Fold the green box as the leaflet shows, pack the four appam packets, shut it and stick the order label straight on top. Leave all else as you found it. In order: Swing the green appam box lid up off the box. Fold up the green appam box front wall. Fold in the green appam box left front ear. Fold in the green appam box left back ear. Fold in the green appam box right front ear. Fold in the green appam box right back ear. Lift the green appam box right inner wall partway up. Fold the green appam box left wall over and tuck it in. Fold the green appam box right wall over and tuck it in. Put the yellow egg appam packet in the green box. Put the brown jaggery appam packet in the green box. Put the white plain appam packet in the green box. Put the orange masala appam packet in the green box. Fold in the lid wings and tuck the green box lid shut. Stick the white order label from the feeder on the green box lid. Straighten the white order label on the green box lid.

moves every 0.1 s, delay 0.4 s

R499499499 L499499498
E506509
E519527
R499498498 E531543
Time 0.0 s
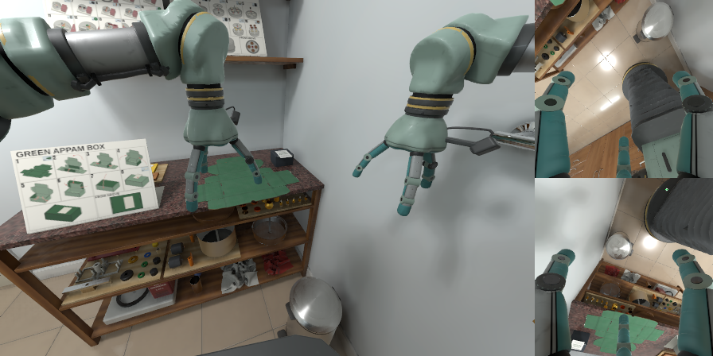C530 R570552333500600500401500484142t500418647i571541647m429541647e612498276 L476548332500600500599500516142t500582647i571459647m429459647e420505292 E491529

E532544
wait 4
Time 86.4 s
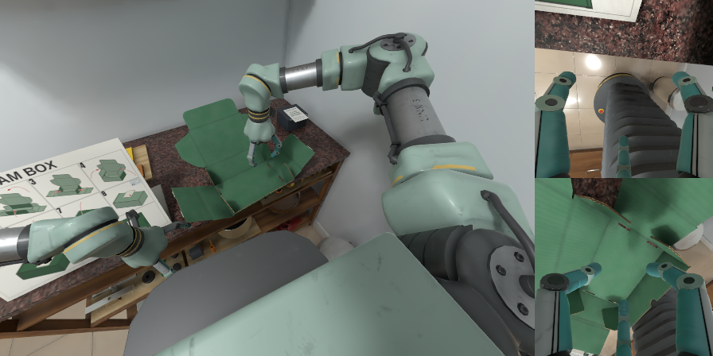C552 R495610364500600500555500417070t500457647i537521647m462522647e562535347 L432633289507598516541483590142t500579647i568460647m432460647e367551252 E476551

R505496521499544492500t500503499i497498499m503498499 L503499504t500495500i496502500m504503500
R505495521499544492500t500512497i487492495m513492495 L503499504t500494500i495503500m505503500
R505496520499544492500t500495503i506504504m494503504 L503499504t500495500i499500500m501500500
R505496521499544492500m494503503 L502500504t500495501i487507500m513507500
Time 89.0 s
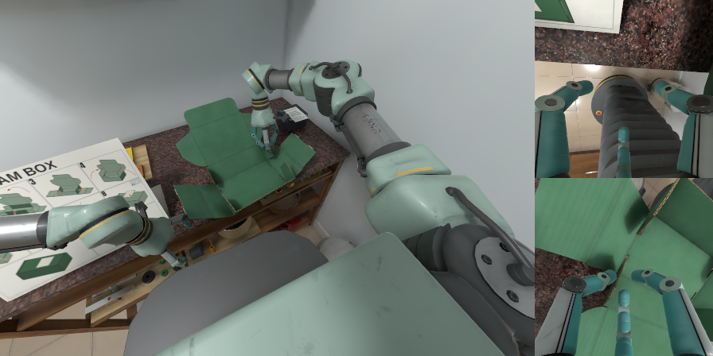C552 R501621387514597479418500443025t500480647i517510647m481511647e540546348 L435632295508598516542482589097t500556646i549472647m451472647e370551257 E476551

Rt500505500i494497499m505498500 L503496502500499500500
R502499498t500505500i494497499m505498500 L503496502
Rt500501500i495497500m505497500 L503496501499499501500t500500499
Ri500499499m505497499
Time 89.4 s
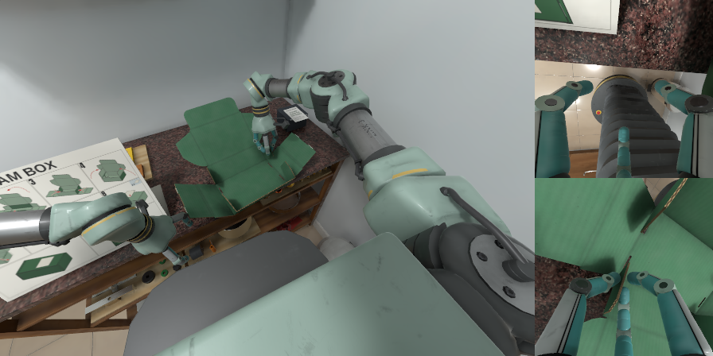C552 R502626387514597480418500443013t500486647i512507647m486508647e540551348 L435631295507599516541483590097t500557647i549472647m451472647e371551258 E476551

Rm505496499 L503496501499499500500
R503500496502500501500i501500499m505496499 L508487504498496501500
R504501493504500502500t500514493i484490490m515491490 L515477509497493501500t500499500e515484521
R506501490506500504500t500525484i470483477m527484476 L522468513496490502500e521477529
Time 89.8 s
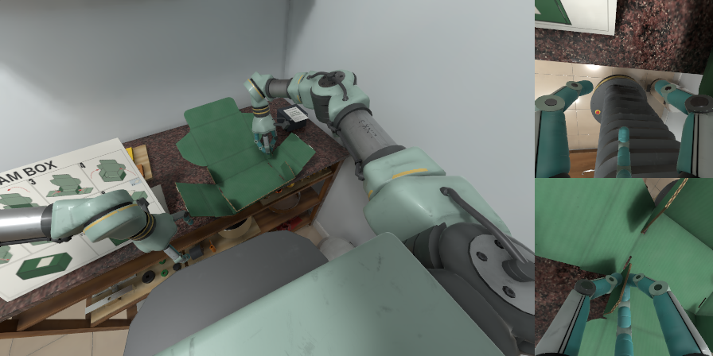C552 R502627387514597480418500443005t500489648i507505648m490506647e540551348 L436630296507599515540483590097t500557647i549472647m451472647e372550260 E476551

R507502489506500505500t500532476i463479463m534479463 L526466515495489502500e527475533
R507502489506500505500t500531477i465479464 L528466518494488502500e528477533
R506502489506500505500m533480465 L528469519494488502500t500501500
R505503489507500504500t500530478 L529477519497485503500
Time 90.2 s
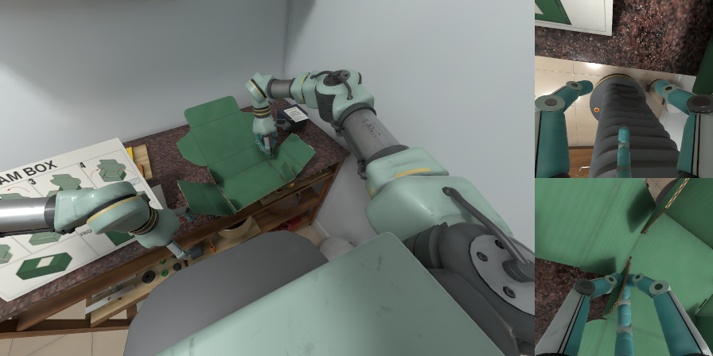C552 R503627387513597482418500443000t500490647i506503646m494504646e543551349 L439626298505599513536486592097t500557646i549472647m451472647e374548262 E476551

R505504488507500504500 L529486516502482505500
R505505489506500504500 L528496512506480507500
R505506489506500504500i466479465 L527503509510478509500
R505507490505500504500 L526507506512478509500
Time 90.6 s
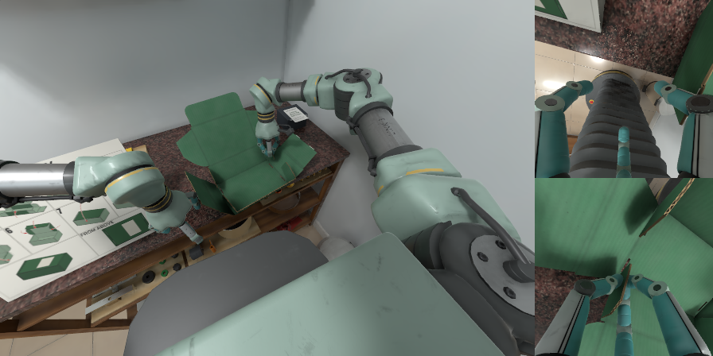C552 R504628384508599489418500443000t500491646i504503645m495504646e552550349 L446617303502600508524492597097t500556646i549472647m451472647e381541272 E476551

R505508490505500504500 L526509505513478510500
R504509491505500504500 L525509504513478510500
R504510491505500504500 L525510504513477510500
R503510492504500503500e510505498 L525510505513477510500
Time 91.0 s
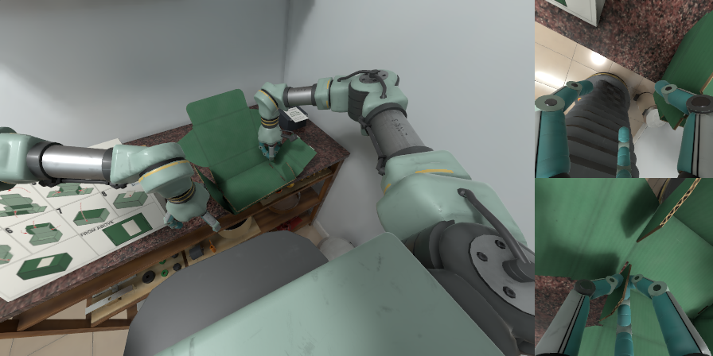C552 R505630381503600496418501443000t500491646i504503645m495503646e560550348 L455616308492599513503487599097t500557646i549472647m451472647e393538283 E476551

R502511493503500503500 L525510505513477510500t500500501
R502513494503500502500 L525510506513477510500
R501514495 L524509505513479510500
R501516496502499501500 L517507504509484507500
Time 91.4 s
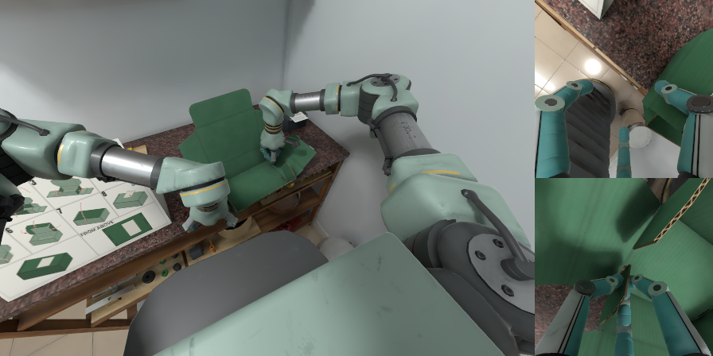C552 R506632379498600503418500443000t500491646i504504645m495503645e566552347 L462619310477595523482473595097t500557646i549472647m451472647e408539293 E476551

R501516497502499501500 L510503501
R501516497502500501500 L503501500502496502500
R501518496 Lt500499499
R501519496500500500500m532480467
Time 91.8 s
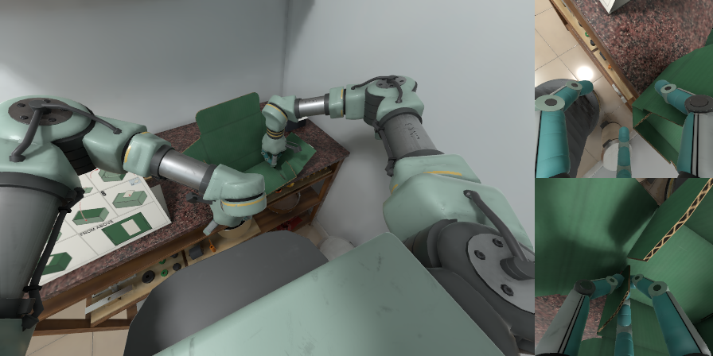C552 R506635378496600506417500444000t500491646i504504645m495504645e569553347 L469621312461588528464458583097t500557647i549472647m451472647e426541301 E476551

hold
R501518497
hold
Lt500501500
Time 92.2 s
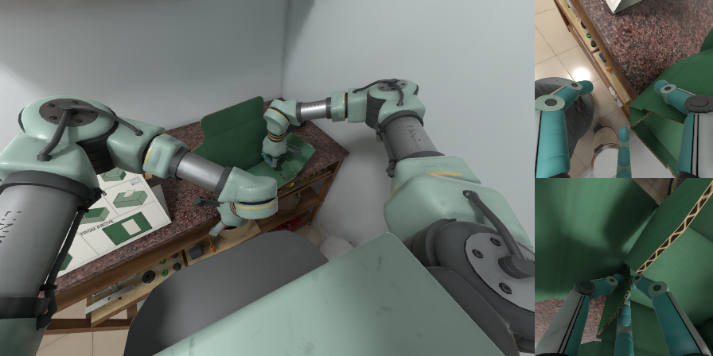C552 R506636379493599510417500444000t500491645i504504645m495504645e571554347 L471622313457586528460454579097t500556647i549472647m451472647e432542304 E476551

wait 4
L498500501
hold
hold
hold
L499498507499498498500
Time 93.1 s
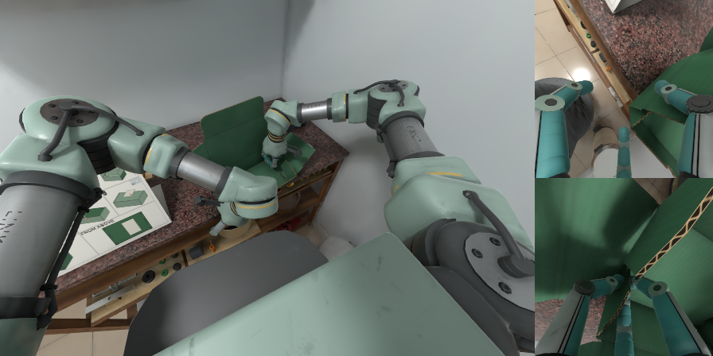C551 R506636379493599510417500444000t500492645i504504645m495504645e571555347 L471622314457586528460454579097t500557646i549472647m451472647e432542304 E476551

L499498514498496496500
L499497519497494495500
L497497521497495495500
L495497521498496495500
L493497519498499496500
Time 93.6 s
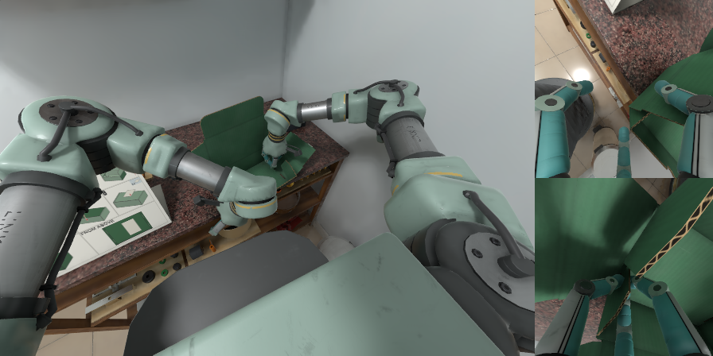C551 R506636379493599510417500444000t500492645i504504645m495504645e571555347 L470622314457586528460454579097t500557646i549472647m451472647e432542304 E476551

L493496517497505500500
L494495515496511504500
L496495513496516507500t500501501
L498495511496520509500m499502500
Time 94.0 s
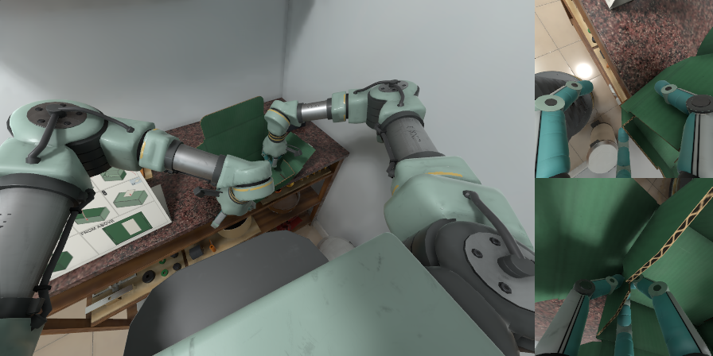C551 R506636379493599510417500444000t500492645i504504645m495504645e571555347 L470621320460589523453459578097t500557646i549472647m451471647e428543303 E476551

L499496510497523508500m499503500
L500496510497525506500
L500499510497525503500m500504500
L501500510498526500500t500502499
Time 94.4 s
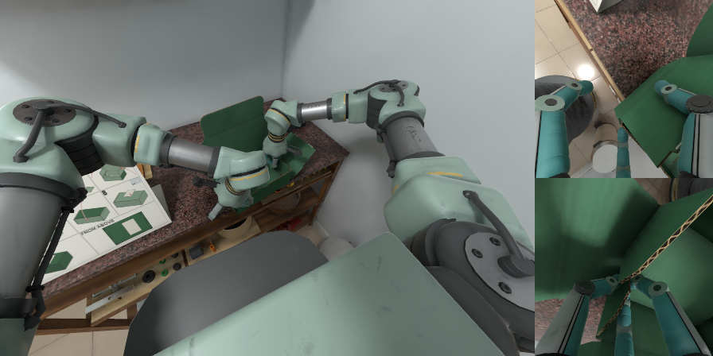C551 R506636379493599511417500444000t500492645i504504645m495504645e572555347 L468620324461589523461461583097t500556647i549472647m451470647e427541303 E476551

L501502510498527498500t500503499m502504500
L501503510498527496500t500504499m503504500
Rm533480466 L501505510496526494500t500505499m504504500
L501507510493524492500
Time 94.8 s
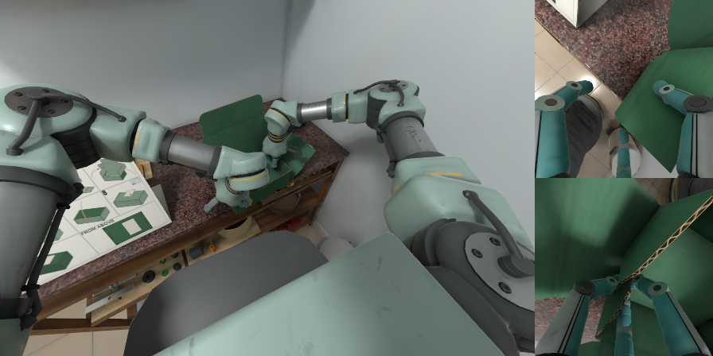C551 R506636379493599511417500444000t500492645i504504645m495504645e572555347 L468619327461587530484462591097t500555648i549472647m449471646e428537302 E476551

L501509511490522490500m505504501
L500510511489520490500
L500508508491514492500t500501501m505503501
L500506505494508495500m505502500
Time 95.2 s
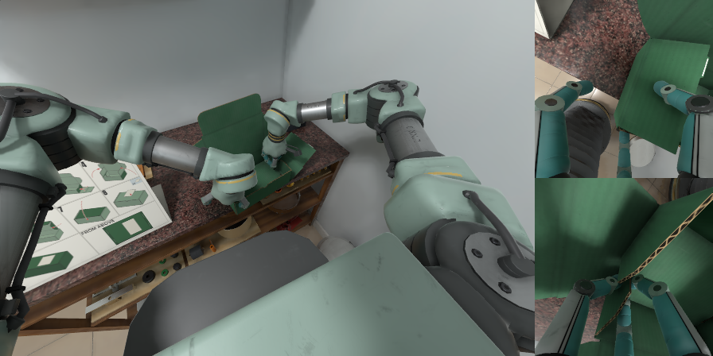C551 R506636379493599510417500444000t500492645i504504645m495504645e572555347 L468620330473589537508464593098t500556646i549472647m448471646e422537301 E476551

Lt500500501
Lt500499501
L500503501
Lt500498501
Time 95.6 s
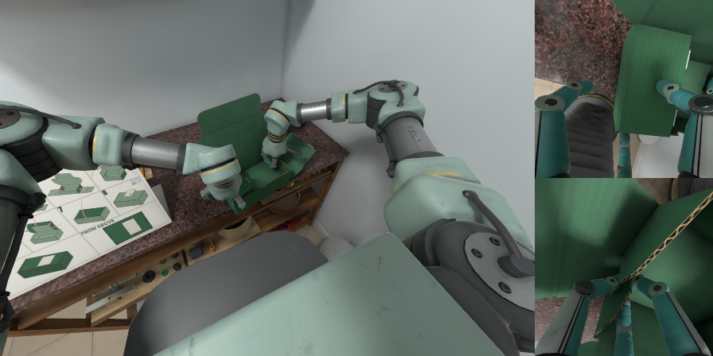C551 R506636379492599510418500443000t500492645i504505645m495504645e572555348 L469622333489594532525471592099t500559646i549472647m449473647e412541297 E476551

Lt500498500m505502501
hold
R503514498
R502508499 Lt500498500
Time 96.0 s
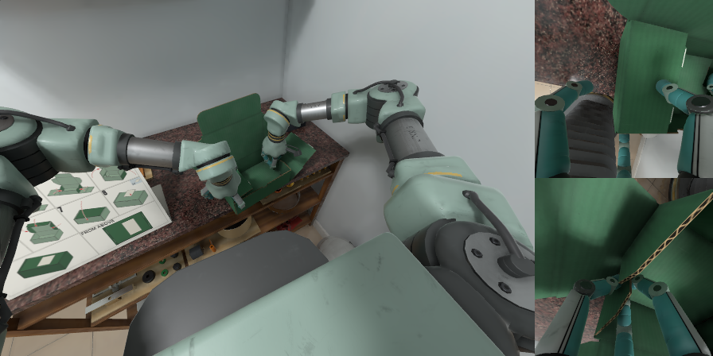C551 R506636379492599510418500443000t500492645i504505645m495504645e572555347 L469623333493595531527472592099t500559647i549472647m450472646e411542297 E476551

R502502499 L499504501495501500500t500497500
R501496499 L499507503489502499500m506502500
R500494499 L498511504483503497500m505502500
R500494499 L498513504479504496500
L498513502479506495500
